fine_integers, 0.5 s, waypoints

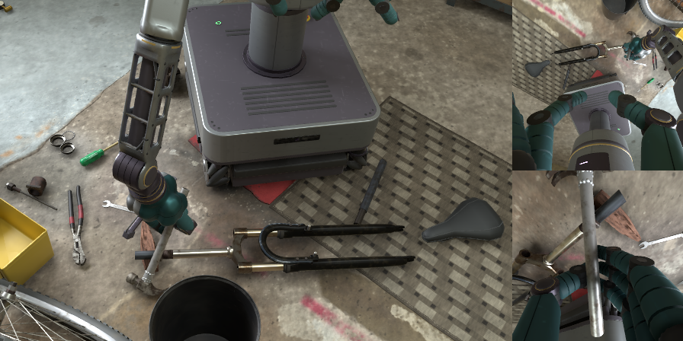R 479 -380 130, -23 22 -95, -72 -70 1, 0, tips 0 -16 229, 37 -1 232, 0 7 235, -37 -5 230. L 506 -117 813, 0 0 -100, -26 -97 0, 44, tips 0 38 232, 37 -164 207, 0 -34 234, -37 -164 206. Camera 1372 -421 1402, -62 18 -76, 20 98 7
47946,-37996,13016,-27532,11656,4640,0,0,-1589,22924,3685,-108,23196,0,657,23461,-3685,-493,23036,50599,-11735,81279,-31135,4138,-54,4361,0,3751,23174,3685,-16406,20683,0,-3440,23432,-3685,-16402,20643

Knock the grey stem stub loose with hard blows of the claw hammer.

46961,-37113,11618,-27855,11551,4017,0,0,-1402,22834,3685,97,23302,0,5,23262,-3685,-29,23239,50600,-11727,81271,-31133,4137,-53,4410,0,3798,23147,3685,-16432,20659,0,-3531,23403,-3685,-16405,20638
